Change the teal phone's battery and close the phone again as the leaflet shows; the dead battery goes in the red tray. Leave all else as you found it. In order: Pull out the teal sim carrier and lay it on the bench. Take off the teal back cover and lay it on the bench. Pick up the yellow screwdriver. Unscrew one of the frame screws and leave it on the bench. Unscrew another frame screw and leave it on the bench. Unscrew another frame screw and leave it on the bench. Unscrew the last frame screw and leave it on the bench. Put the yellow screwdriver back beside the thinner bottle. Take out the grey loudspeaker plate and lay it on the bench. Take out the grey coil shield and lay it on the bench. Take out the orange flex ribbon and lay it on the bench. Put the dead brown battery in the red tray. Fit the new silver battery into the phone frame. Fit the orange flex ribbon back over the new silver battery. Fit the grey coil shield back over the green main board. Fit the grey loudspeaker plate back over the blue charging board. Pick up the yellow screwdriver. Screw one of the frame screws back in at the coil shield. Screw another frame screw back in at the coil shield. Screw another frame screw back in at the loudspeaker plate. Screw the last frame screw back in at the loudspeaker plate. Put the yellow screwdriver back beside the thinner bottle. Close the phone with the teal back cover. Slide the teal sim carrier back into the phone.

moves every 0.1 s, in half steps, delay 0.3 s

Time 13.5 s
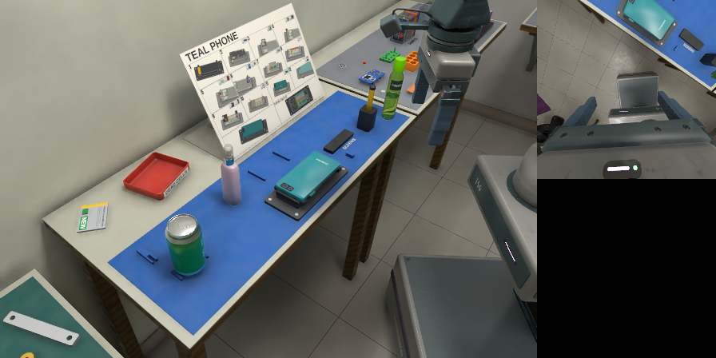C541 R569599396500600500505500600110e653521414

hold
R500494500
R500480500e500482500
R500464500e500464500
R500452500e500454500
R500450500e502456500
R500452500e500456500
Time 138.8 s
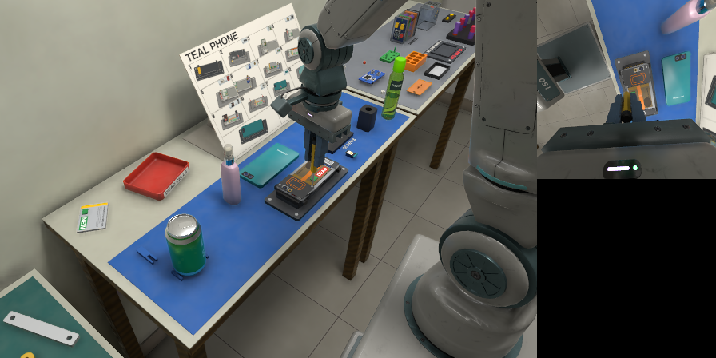C541 R528631409500600500452500588014e560511354

R500498503499626498500
R500500503499626498500e482502492
R501500502500626500500
R501500502500626500500
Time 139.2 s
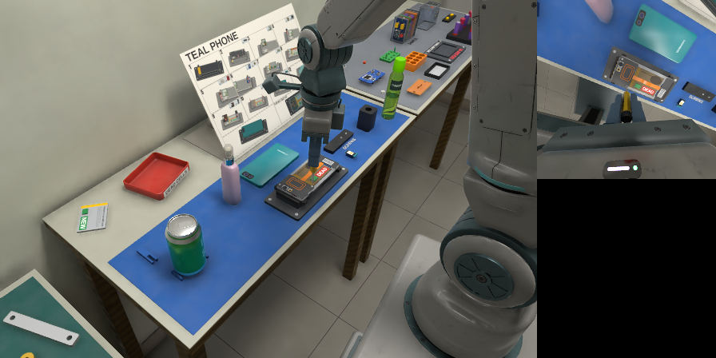C541 R527631409500600500538500592014e558511353

R503500500500628500500
R501500502499628498500
R503500500499626498500
R503500500500626500500
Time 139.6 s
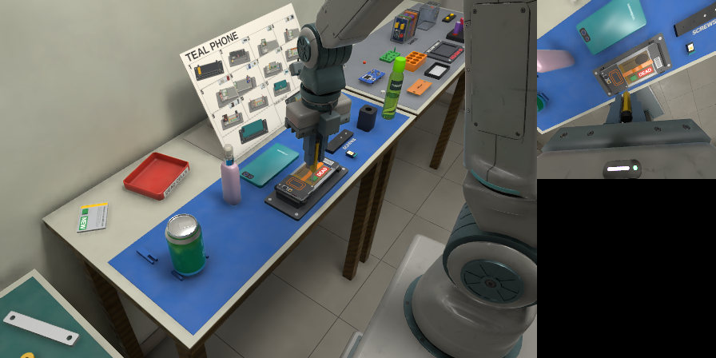C541 R528631409500600500596500528014e555512351

R502500499500628500500
R502500499502626499500
R500500500500626497500e475504487
R502500499499626498500
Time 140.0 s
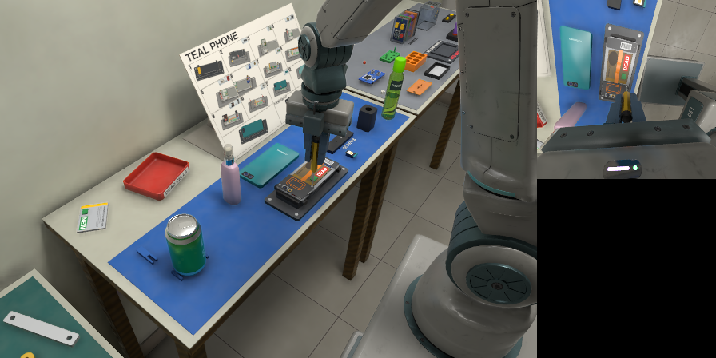C541 R528631409500600500575500433014e552512350

R500500500500628500500
R502500499500628500500
R500500497500626500500
R500500497499626498500e461512479
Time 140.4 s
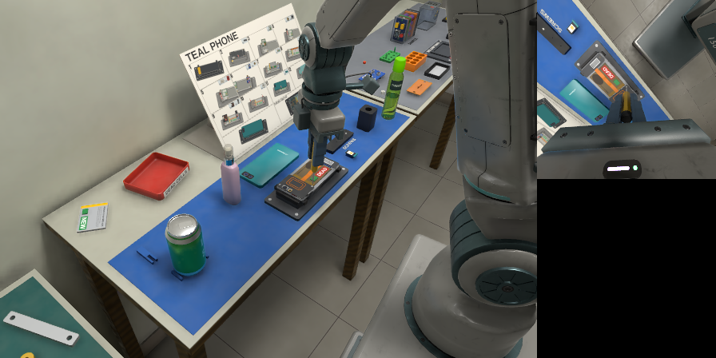C541 R528631409500600500506500400014e548513347

R500500497499626498500
R499502498500618497500e422530464
R499506498499576498500e424532470
R497510500500522500500
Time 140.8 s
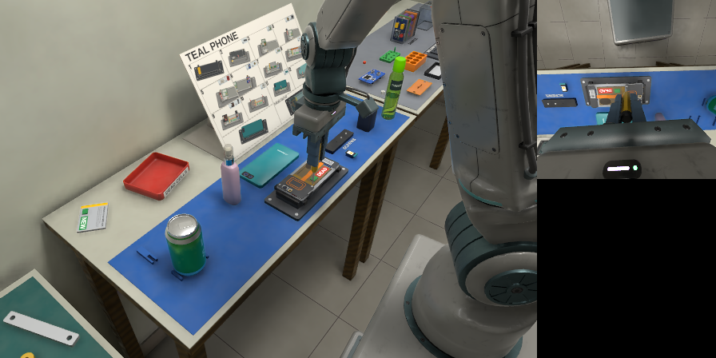C541 R528631409500600500426500433014e541515343

R501508502500458500500
R503506503501410502500
R503506503501384502500
R503506503501378502500
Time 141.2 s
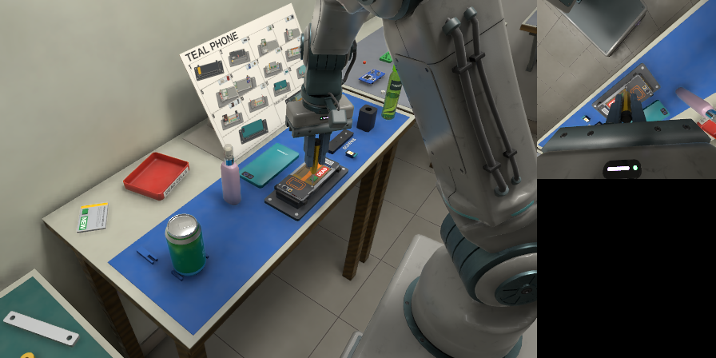C541 R528631409500600500408500462014e532518340

R501506504501376502500
R500506503503376500500
R500506503503376500500
R498506504501376502500
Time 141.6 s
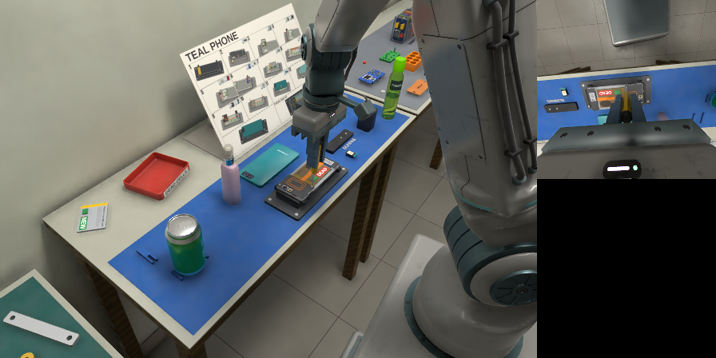C541 R528631409500600499455499411014e542515345

R498506504501376502500
R497506503501378502500
R497506500501378502500
R497506500501376502500
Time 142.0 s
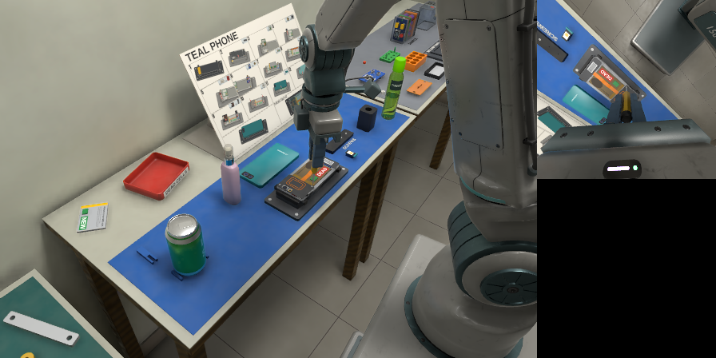C541 R528631409500600500547499412014e548513348

R497506500498376501500
R497506500498376501500
R497506500500376500500
R497506497500376500500
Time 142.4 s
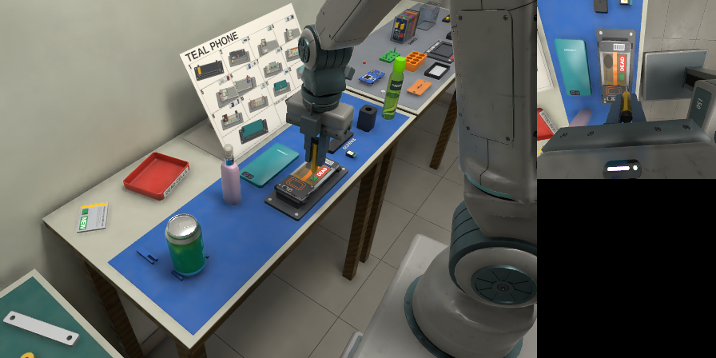C541 R528631409500600501594500467014e552512350

R497506497500376500500
R500506497498376501500
R500506497498376501500
R500506497498378501500
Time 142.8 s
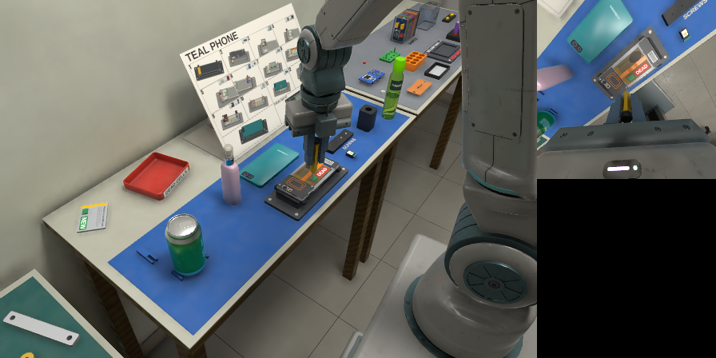C541 R527632409500600501587499549014e555512352

R500506497499378498500
R502506496500376500500
R502506496500376500500
R503506497500376500500
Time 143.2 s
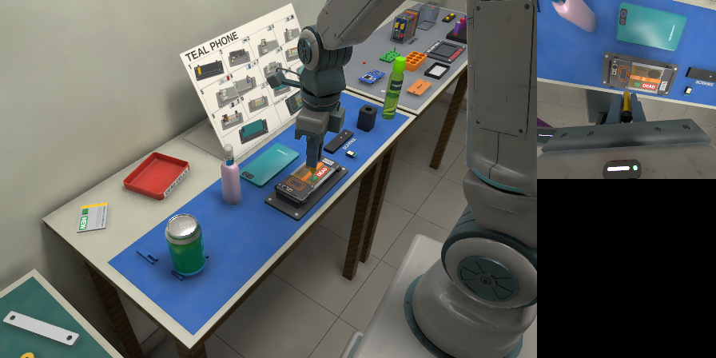C541 R527632409499600500521500598014e557511353

R503506497500376497500
R503506497499376498500
R504506499500376500500
R503504500500384500500
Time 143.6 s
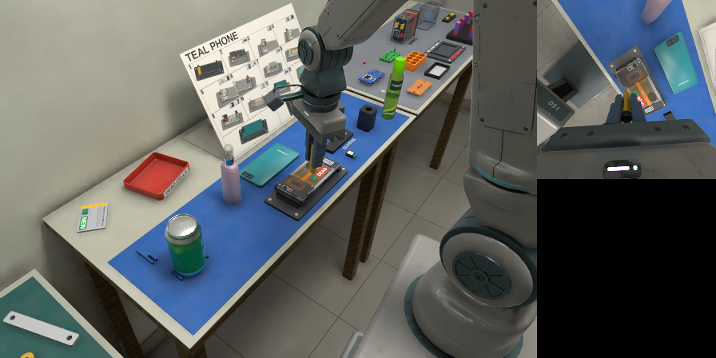C541 R527632409499600500440500580014e560511354

R503500500502424499500
R503494500
R501488502502492499500
R500484500
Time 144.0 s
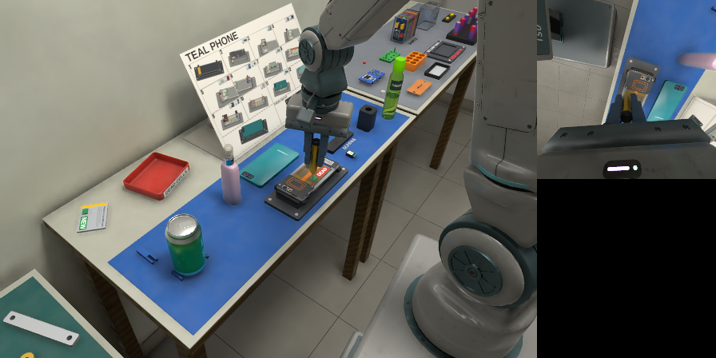C541 R527632408499600500401499512014e561511355

hold
R500496500
hold
hold
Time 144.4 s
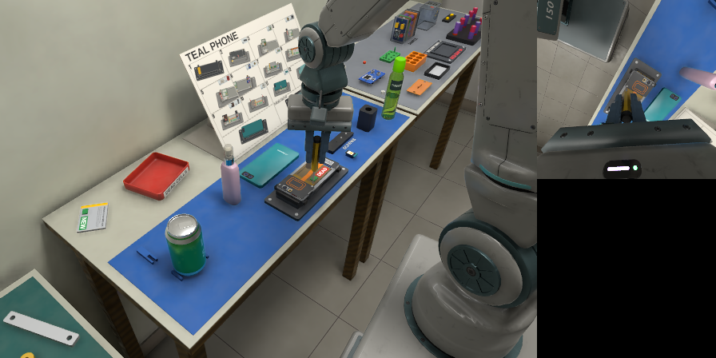C541 R528629408500600500400500506014e562511354

hold
R498502501
R498504501498508501500
R498504501498550501500
R500502500500596500500
R499500498502620499500
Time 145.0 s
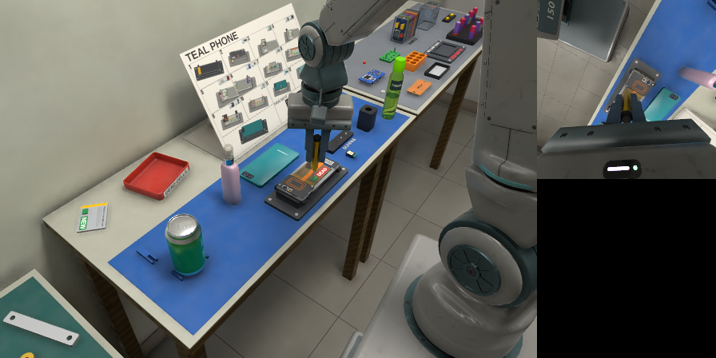C541 R527630408500600500400500507014e562511354

R498500501499626498500
R498500501499626498500
R500500503499626498500
R500500500502626499500
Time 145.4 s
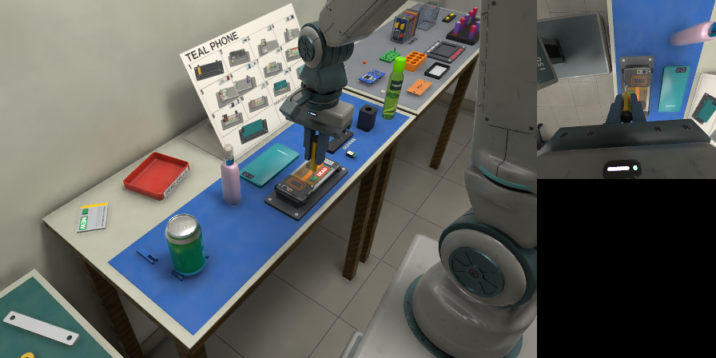C541 R527630409500600500433500574014e561511354

R501500502500628500500
R500500500500628500500
R500500503500626500500
R501500502499626498500e485502492
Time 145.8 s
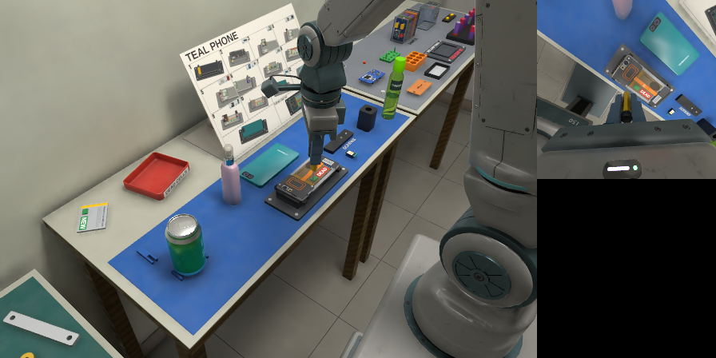C541 R527630409500600500516500599014e559511353

R501500502499618498500
R500500500500576500500
R500500500500532500500
R500500500500506500500
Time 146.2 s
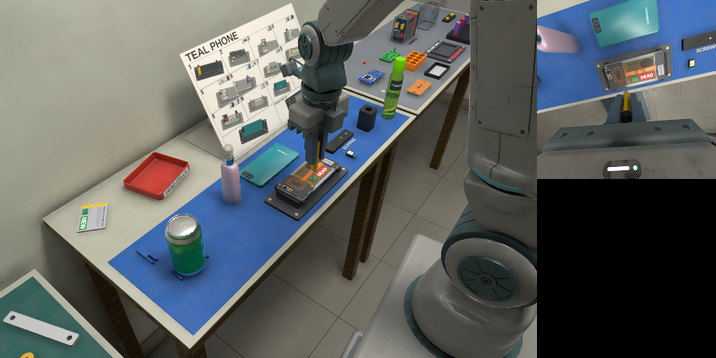C541 R528630409500600500586500551014e557511352

hold
R500500500
hold
hold
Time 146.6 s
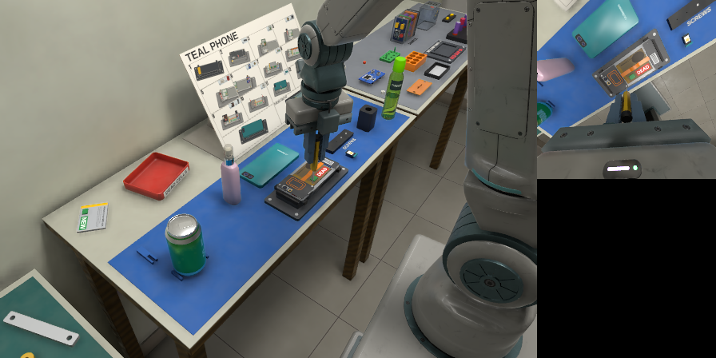C541 R527630409500600500592500539014e556511351

R500502500
R500506500
R500508500
R500506500
R500506500
R500506500500492500500
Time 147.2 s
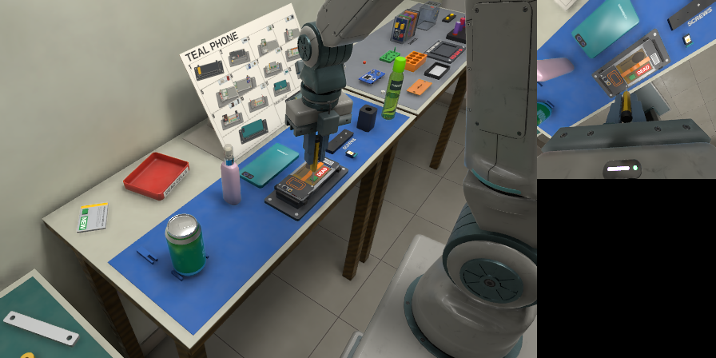C541 R527631409500600500592500539014e556512352

R500504500500452500500
R499504498500408500500
R499504498501384502500
R499504498501378502500
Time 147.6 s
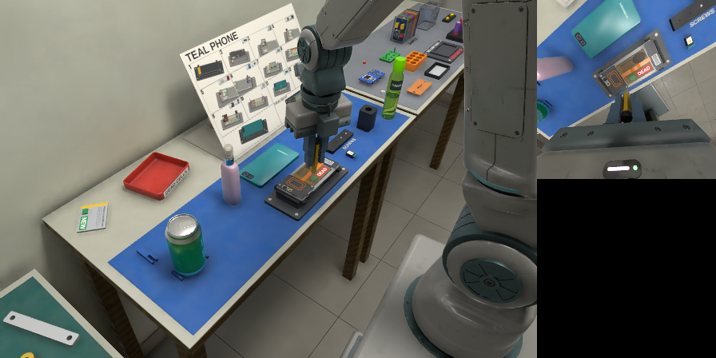C541 R527632409500600500587500550014e556512352

R499504498500376500500
R499504498500376500500
R502504499500376500500
R502504499498376501500
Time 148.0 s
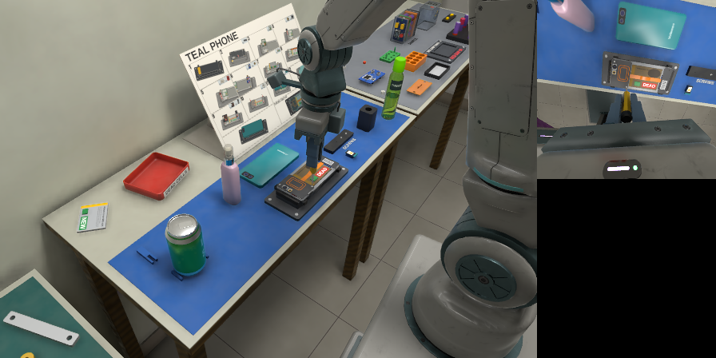C541 R527632409500600500510500599014e558512354

R502504499500376500500
R502504499500384500500
R500504500500424500500
R500504500
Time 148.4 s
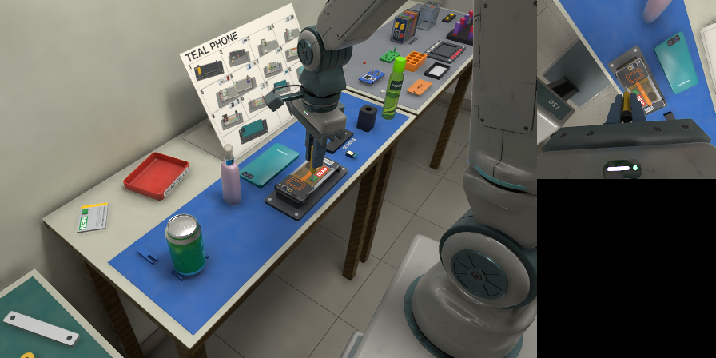C541 R527632409500600500439500579014e560511355

R500504500500494500500
hold
hold
R500498500
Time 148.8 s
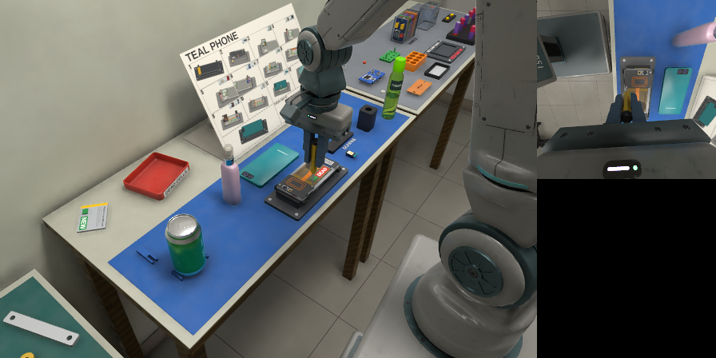C541 R527632409500600500417500555014e561511355

R500492500
R500486500
R500486500
R500490500
hold
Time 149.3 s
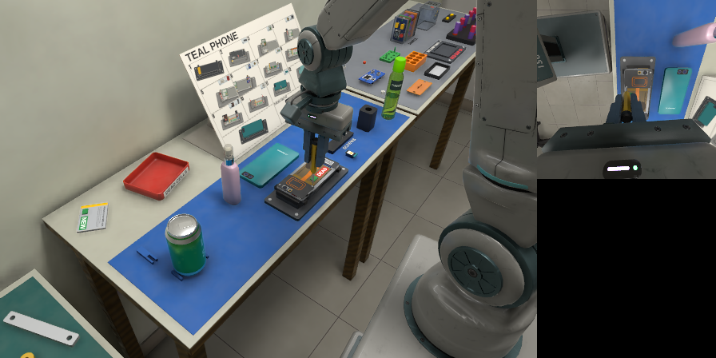C541 R527631409500600500416500555014e561511354

hold
hold
R502498506500508500500
R505496512500520500500
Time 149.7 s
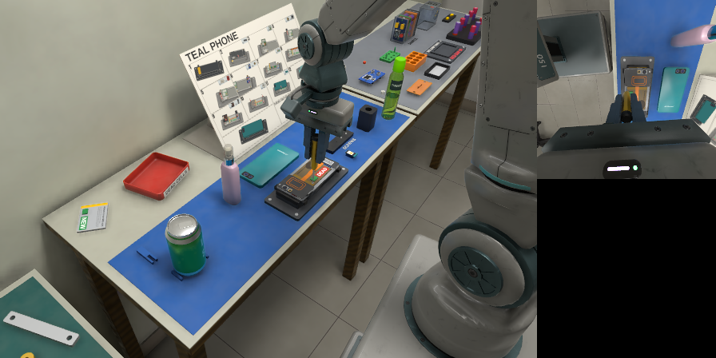C541 R527629409500600500416500555014e562511353

R509492526500540500500
R516490537500558500500
R519488547500572500500
R521486553500580500500
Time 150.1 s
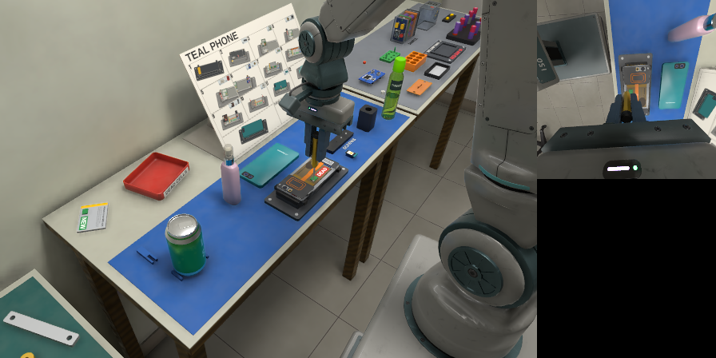C541 R528628411500600500425500566014e562511354

R521488556500584500500
R521492556500586500500
R521494556500586500500
R524496556499586498500
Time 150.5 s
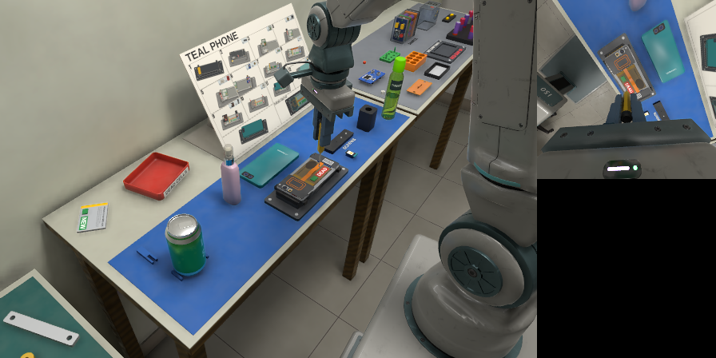C541 R533626421500600500471500596014e560512358

R524498556502586499500
R521502556502586499500
R520508554500586500500e469520534
R521514556500586500500
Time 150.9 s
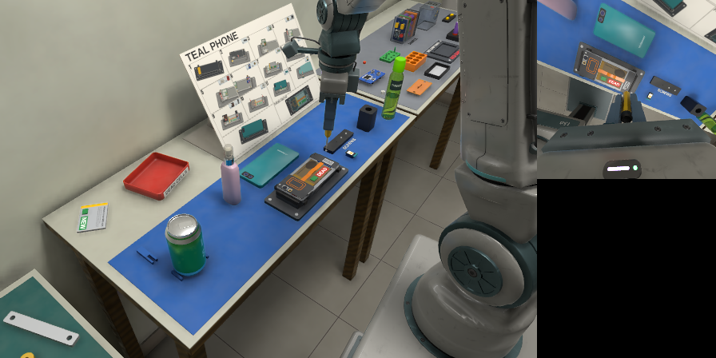C541 R538625434500600500538500592014e557515364

R521520556500584500500
R523524554500582500500
R521528553500580500500
R518530548500574500500
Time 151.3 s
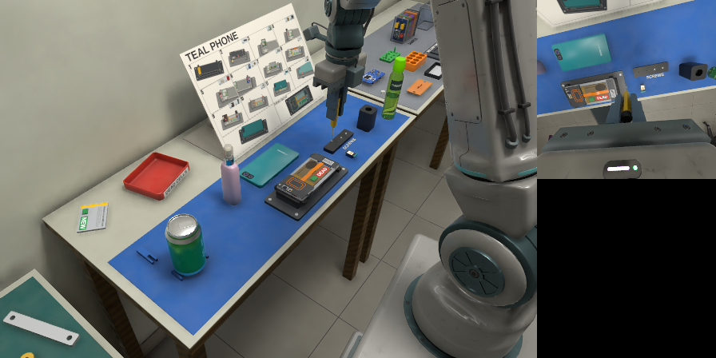C541 R542627444500600500580500560014e550519372

R515528539500562500500
R513524531500548500500
R508516519500532500500
R505508512500520500500
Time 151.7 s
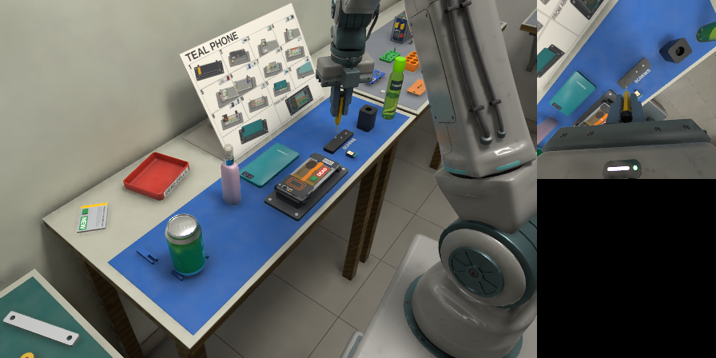C541 R546633454500600500599500512014e545526380

R502502506500510500500
hold
R500500500
hold
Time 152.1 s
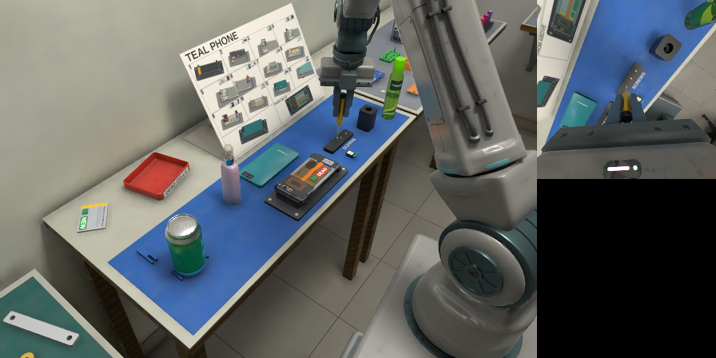C541 R547635457500600500600500495014e543529383

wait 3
R499504498
R500508497
R500510497
R500510500
R500508500
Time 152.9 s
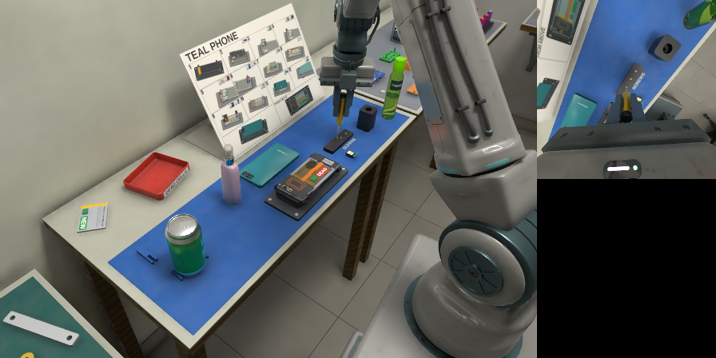C541 R547636457500600500600500495014e543529384

hold
R500502500
hold
hold
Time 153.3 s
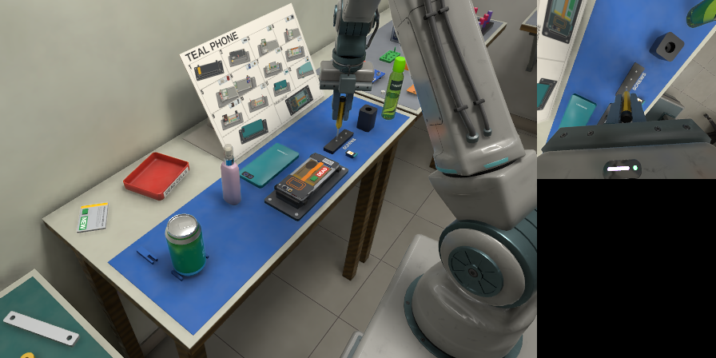C541 R547638457500600500600500495014e543529384

R503500500
R502502499
hold
R497502500
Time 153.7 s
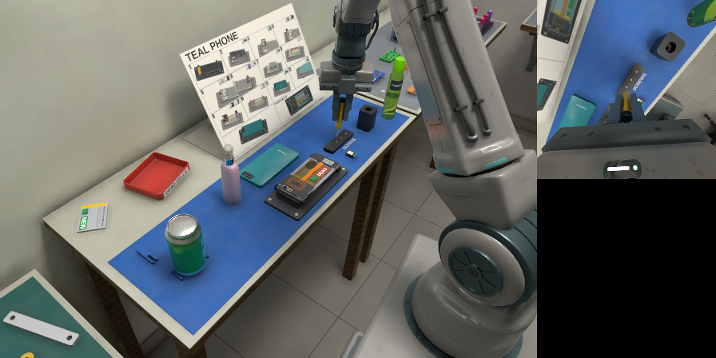C541 R547638457500600500600500495014e543530384

R498502501
R500504500
hold
hold
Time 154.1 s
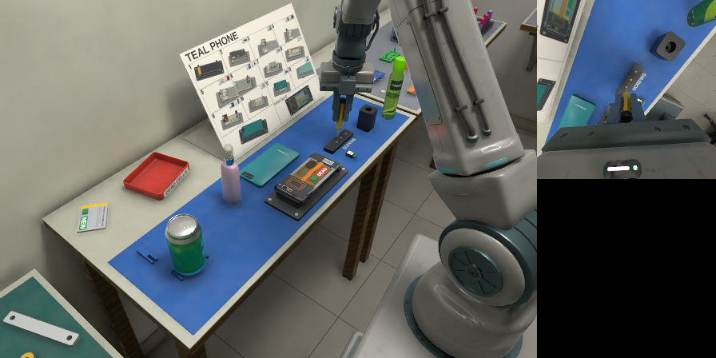C541 R547638457500600500600500495014e543530385

R504502505492500507500
R508502509485500513500
R512502514477500520500
R511502516474500522500
